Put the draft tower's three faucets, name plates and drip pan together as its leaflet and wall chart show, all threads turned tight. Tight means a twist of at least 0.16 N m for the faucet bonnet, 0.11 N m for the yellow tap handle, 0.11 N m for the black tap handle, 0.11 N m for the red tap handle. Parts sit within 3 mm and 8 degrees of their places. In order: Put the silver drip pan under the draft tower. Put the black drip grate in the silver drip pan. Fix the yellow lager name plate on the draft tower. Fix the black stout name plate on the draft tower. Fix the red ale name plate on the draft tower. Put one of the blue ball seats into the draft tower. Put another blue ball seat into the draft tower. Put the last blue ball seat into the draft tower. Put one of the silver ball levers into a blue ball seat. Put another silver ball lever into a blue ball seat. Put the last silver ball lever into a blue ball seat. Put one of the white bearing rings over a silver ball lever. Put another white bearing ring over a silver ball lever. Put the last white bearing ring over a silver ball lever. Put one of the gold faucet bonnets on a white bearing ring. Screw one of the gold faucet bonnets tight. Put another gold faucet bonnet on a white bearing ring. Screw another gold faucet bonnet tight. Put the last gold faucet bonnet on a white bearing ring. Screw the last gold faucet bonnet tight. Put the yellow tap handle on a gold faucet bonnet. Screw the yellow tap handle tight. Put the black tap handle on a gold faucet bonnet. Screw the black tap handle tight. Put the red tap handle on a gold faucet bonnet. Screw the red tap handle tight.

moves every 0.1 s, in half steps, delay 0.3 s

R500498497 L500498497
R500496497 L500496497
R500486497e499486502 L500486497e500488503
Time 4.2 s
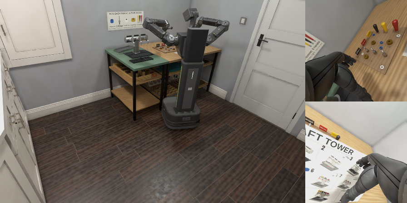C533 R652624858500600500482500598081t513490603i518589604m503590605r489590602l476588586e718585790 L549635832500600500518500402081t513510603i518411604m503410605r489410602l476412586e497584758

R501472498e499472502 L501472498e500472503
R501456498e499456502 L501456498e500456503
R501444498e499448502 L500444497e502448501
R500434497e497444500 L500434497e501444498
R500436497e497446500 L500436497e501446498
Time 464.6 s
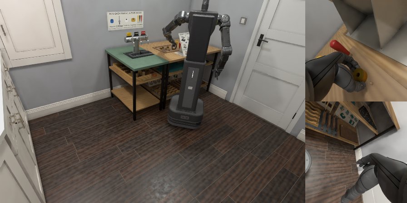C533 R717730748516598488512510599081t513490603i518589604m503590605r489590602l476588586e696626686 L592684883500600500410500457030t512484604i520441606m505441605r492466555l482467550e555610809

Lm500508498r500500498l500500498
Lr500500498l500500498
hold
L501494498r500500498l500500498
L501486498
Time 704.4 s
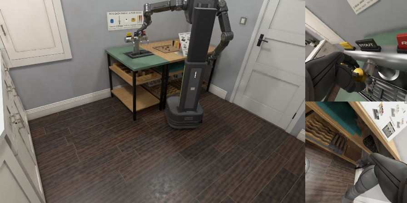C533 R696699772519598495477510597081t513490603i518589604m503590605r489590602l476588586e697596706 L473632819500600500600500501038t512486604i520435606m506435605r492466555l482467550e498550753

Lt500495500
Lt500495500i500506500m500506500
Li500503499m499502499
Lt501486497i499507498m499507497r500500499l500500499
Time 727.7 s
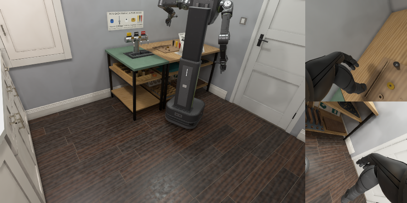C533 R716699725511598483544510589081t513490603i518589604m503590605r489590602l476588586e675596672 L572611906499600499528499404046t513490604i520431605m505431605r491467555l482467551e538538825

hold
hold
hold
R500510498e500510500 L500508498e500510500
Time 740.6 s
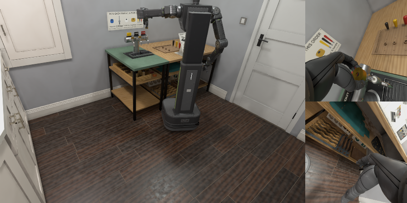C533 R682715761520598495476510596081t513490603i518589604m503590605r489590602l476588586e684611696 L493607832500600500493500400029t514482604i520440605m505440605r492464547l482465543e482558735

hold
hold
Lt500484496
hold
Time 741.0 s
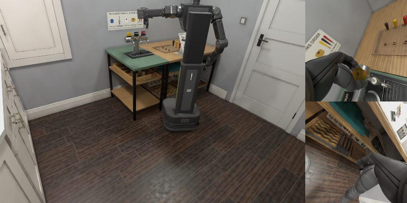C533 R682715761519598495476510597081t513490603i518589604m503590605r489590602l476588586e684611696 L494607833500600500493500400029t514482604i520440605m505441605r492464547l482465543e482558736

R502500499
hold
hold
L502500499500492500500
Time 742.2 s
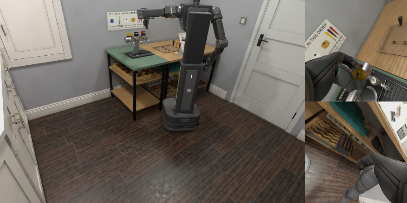C533 R682715761519598495476510597081t513490603i518589604m503590605r489590602l476588586e684611695 L494610833500600500516500401029t513482604i520440605m505440605r492464547l482465543e483559736

L506508501500466500500
L504508499501472502500
L504508499501476502500
L503514500
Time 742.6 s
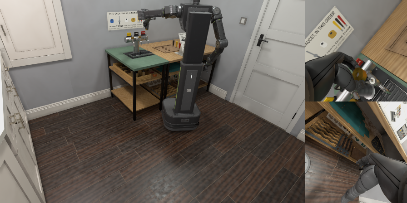C533 R682715761519598495476510597081t513490603i518589604m503590605r489590602l476588586e684611695 L494612834500600500539500408029t513482604i520440605m505440605r492464547l482465543e483561739

L503520500500492500500
L502518499
hold
hold
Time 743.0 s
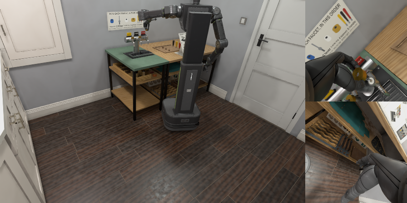C533 R682715761519598495476510597081t513490603i518589604m503590605r489590602l476588586e684611695 L495614834500600500551501414029t513482604i520440605m505440605r492464547l482465543e484563741

hold
hold
L503510498498492501500
L503522498498482501500
L503528498500474500500
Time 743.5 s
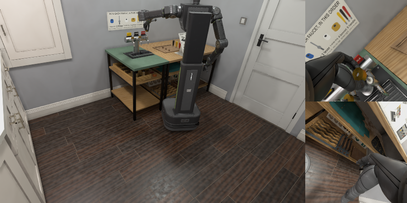C533 R682715761519598495476510597081t513490603i518589604m503590605r489590602l476588586e684611695 L495616834500600500551500414029t513482604i520440605m505440605r492464547l482465543e484564741

L502526499500472500500
L502524499500472500500
L503522498500472500500
L503518498500472500500
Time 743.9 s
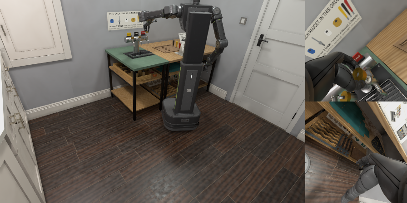C533 R682715761519598495476510597081t513490603i518589604m503590605r489590602l476588586e684611695 L495620834500600500560500420029t513482604i520440605m505440605r492464547l482465543e485566743

L503516498500472500500
L502514499500472500500
L502512499500472500500
hold
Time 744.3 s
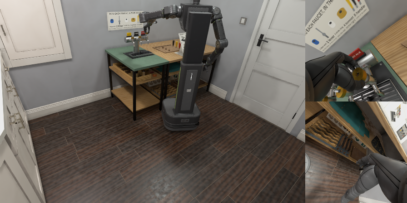C533 R682715761519598495476510597081t513490603i518589604m503590605r489590602l476588586e684611695 L495624834500600500572500431029t513482604i520440605m505440605r492464547l482465543e487569746

L503502498500490503500
hold
hold
L502498499500500500500
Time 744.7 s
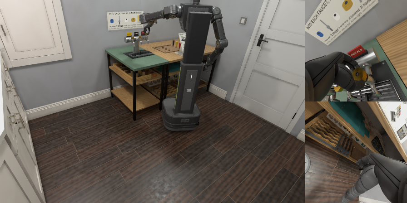C533 R682715761519598495476510597081t513490603i518589604m503590605r489590602l476588586e684611695 L495626834501600500581499442029t513482604i520440605m505440605r492464547l482465543e488571748

hold
L502502499
L500508497502500499500
L500516497e499498498
L499518498
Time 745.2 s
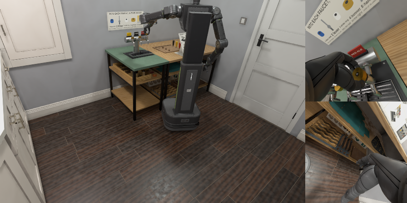C533 R682715761519598495476510597081t513490603i518589604m503590605r489590602l476588586e684611695 L495626834500600499582500442029t513482604i520440605m505440605r492464547l482465543e489572749

L500518500t500484496
L502516499
L503512498
hold
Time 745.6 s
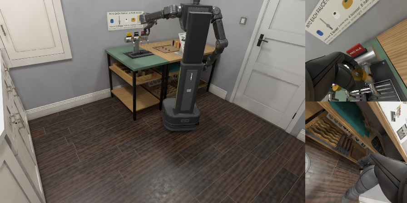C533 R682715761519598495476510597081t513490603i518589604m503590605r489590602l476588586e684611695 L494628834500600500582500442029t513482604i520440605m505440605r492464547l482465543e489572749

hold
hold
L500502497
L502498496500502500500
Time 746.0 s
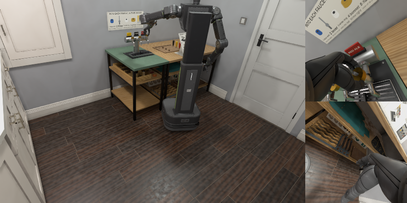C533 R682715761519598495476510597081t513490603i518589604m503590605r489590602l476588586e684611695 L495630834500600500582500442029t512482604i520440605m505440605r492464547l482465543e489572749

L502496496500510500500
L503496498500518500500
L502494499500526500500
L502496499500526500500
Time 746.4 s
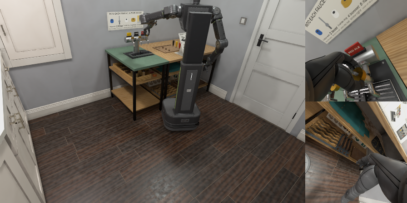C533 R682715761519598495476510597081t513490603i518589604m503590605r489590602l476588586e684611695 L495630834500600500582500442029t512482604i520440605m505440605r492464547l482465543e489572749

L502500499500510500500
L502502499500492500500
L502502499500478500500
L503504498500474500500
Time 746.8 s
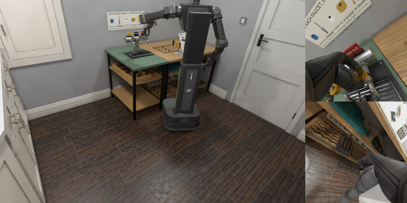C533 R682715761519598495476510597081t513490603i518589604m503590605r489590602l476588586e684611695 L495630834500600500574500433029t512482604i520440605m505440605r492464547l482465543e488571747

L503504498500480500500
L502504499t502484496m500509497
hold
hold
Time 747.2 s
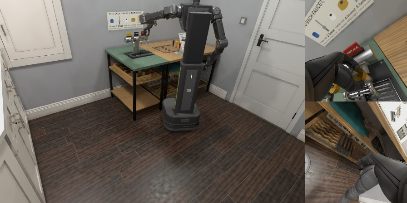C533 R682715761519598495476510597081t513490603i518589604m503590605r489590602l476588586e684611695 L495631834501600500579499438029t512482604i520440605m505440605r492464547l482465543e489572748

hold
L500500497500514500500t504477493i498512497m500512496
L500500497501528502500t505474492i498513497m500513495
L500500497501538502500t504473491i498514496m499514495
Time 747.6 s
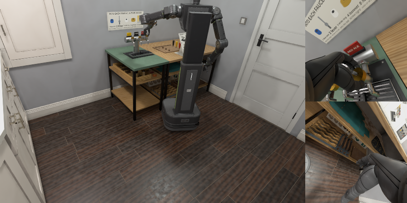C533 R682715761519598495476510597081t513490603i518589604m503590605r489590602l476588586e684611695 L495631834501600500582499442029t512482604i520441605m505440605r492464547l482465543e489573749

L502500499500540500500
L502500499500542500500
L502500499500546500500
L502500499500570500500
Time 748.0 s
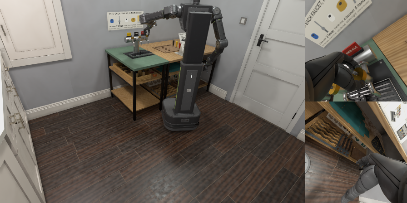C533 R682715761519598495476510597081t513490603i518589604m503590605r489590602l476588586e684611695 L494631834500600500574500433029t514482604i520441605m505441605r492464547l482465543e488572747

L503500498500596500500
L502502496500614500500
L502500496502618499500t500474491
L500500497502616499500
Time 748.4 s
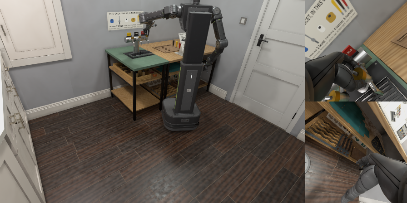C533 R682715761519598495476510597081t513490603i518589604m503590605r489590602l476588586e684611695 L495631834500600499552500414028t515482604i519440605m504441605r492464547l482465543e486569743

L499500498502614499500
L500500500502618499500
L502500499503624498500e528530567
L502500499503602498500
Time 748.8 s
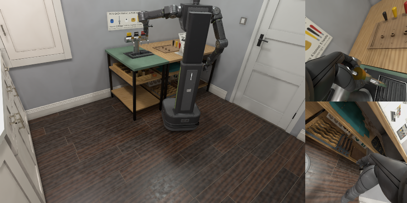C533 R682715761519598495476510597081t513490603i518589604m503590605r489590602l476588586e684611695 L495631834500600498487498401028t513481604i520440605m504440605r492464547l482465543e485566740

L503500498502564496500
hold
hold
hold
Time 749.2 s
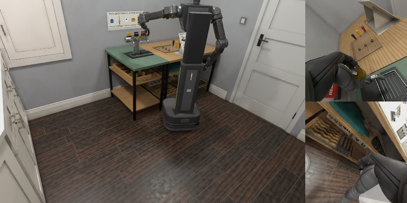C533 R682715761519598495476510597081t513490603i518589604m503590605r489590602l476588586e684611695 L494631834499600500428499430028t514481604i520440605m504440605r492464547l482465543e488570749

hold
Lt500482495i499511498m501510497
Lt500495499i500503499m500503499
Lt500501500i500499500m500499500
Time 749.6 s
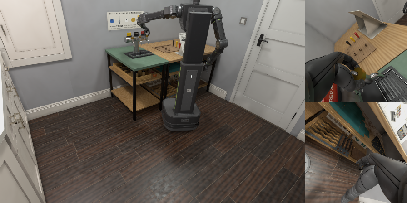C533 R682715761519598495476510597081t513490603i518589604m503590605r489590602l476588586e684611695 L495631834500600500421501439028t513481604i520440605m504440605r492464547l482465543e489571752

Li500498500
Lt500501500i500498500m500498500
Lt500502500i500498500m500498500
L502498499t501503500i500497500m500497500
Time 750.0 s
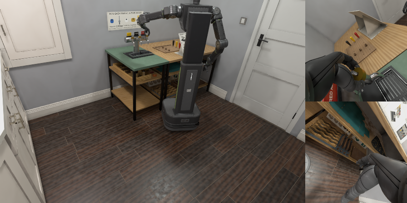C533 R682715761519598495476510597081t513490603i518589604m503590605r489590602l476588586e684611695 L495631834500600500421500439031t513483604i520439605m504440605r492464547l482465543e489571752

Li500498500
L502498499501490502500t500502500i500499500m500499500r500500501l500501502
L502498499501448502500m501500500r500501503
L500498497500406503500t499500500l501502504
L500496497500384500500m501500500r500502505l500501503
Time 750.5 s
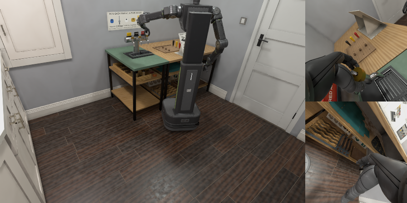C533 R682715761519598495476510597081t513490603i518589604m503590605r489590602l476588586e684611695 L495632834500600500421500439038t514486604i520435605m504436605r492464547l482465543e489571752

L505494496502382499500r500500503l500500503
L506494498504384499500r500500503l500500502
L507496500504386499500r500500502
L506496501504380499500
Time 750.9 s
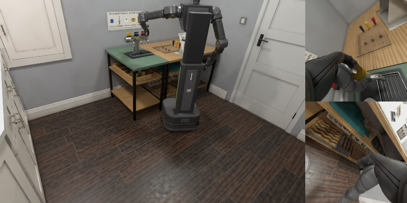C533 R682715761519598495476510597081t513490603i518589604m503590605r489590602l476588586e684611695 L494632833499600498461497408039t513486604i520435605m505436605r492466552l482467547e486568744

L502494503506372501500r500500501l500500501
L500492503504376502500r500500501
L501494502504414502500l501501501
L503496500502454503500
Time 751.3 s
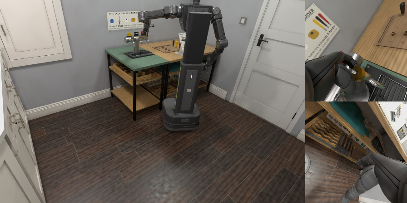C533 R682715761519598495476510597081t513490603i518589604m503590605r489590602l476588586e684611695 L495632833501600498536498407039t513486604i520435605m505435605r492466554l482467549e485567742

L502498499
hold
hold
Li500501500m500501500r500500501
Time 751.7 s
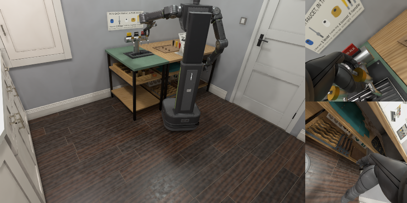C533 R682715761519598495476510597081t513490603i518589604m503590605r489590602l476588586e684611695 L495631834500600500568500427038t513486604i520435605m505435605r492466555l482467550e487571746

Lt500495500i500505500m500505500
hold
Li500505500m500505500
Lt500501500i500502500m500505500
Lt500494499i500503499m500503499r500500499
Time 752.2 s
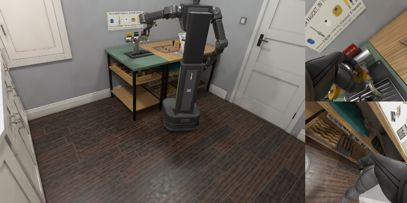C533 R682715761519598495476510597081t513490603i518589604m503590605r489590602l476588586e684611695 L494631834500600500568500427036t513485604i520437605m505437605r492466556l482468550e487571746

Lt501483496i499508498m500507497r500500497l500500498
Lt502473492i498512497m499511495
Lt502473492l501500498
Li499513497m500512496r500500498l501500498
L502498499500502500500r500500498
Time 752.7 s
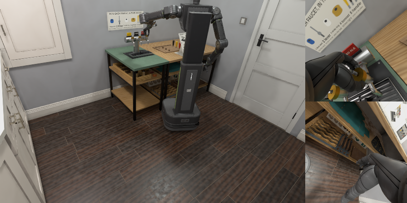C533 R682715761519598495476510597081t513490603i518589604m503590605r489590602l476588586e684611695 L494631834500600500568500427029t513483604i520441605m505441605r492466554l482467549e487571746

L502498499500534500500r500500498l500500498
L502500499499578498500t503474492r499500498l500500498
L503500498499612498500
L502500496500622500500r500500498l500499498
L502500496502620499500
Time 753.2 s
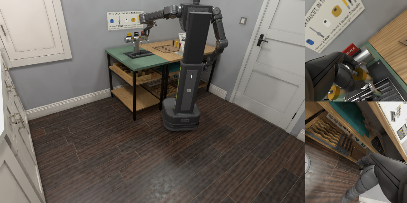C533 R682715761519598495476510597081t513490603i518589604m503590605r489590602l476588586e684611695 L495631834500600500561500421028t512482604i521441605m505441605r492466551l483467546e486569744

L500500497503616500500
L500500497502614499500i497514496m499514495r500499499l500499499
L502500499502622499500
L502498499503628498500e530530570
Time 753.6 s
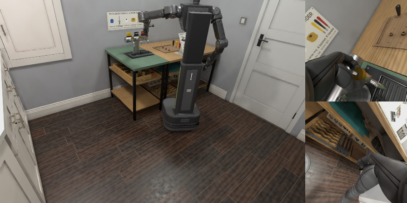C533 R682715761519598495476510597081t513490603i518589604m503590605r489590602l476588586e684611695 L495631834500600498504498400028t512481604i521440605m505440605r492466549l482467544e485566740

L503498498504602495500r499499499l500499500
L503498498504562495500
hold
hold
